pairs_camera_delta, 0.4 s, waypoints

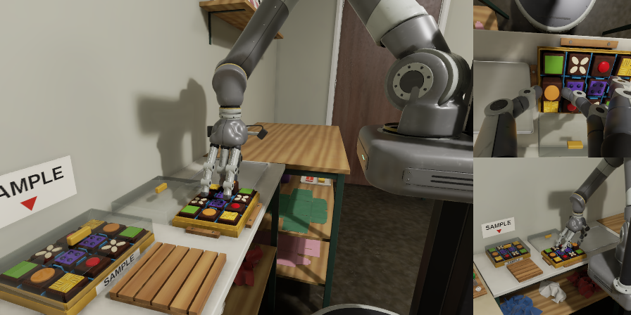R -19 64 761, -1 97 25, -31 23 -92, 34, tips 0 -31 175, 30 107 170, 0 27 178, -30 105 171. Camera 336, 0 -96 -28

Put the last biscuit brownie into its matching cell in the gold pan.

position x=+0 y=+0 z=+0 grip=+9 thumb thumb_x=+0 thumb_y=-5 thumb_z=+0 index index_x=+0 index_y=+0 index_z=+0 middle middle_x=+0 middle_y=+5 middle_z=+0 ring ring_x=+0 ring_y=+1 ring_z=-1
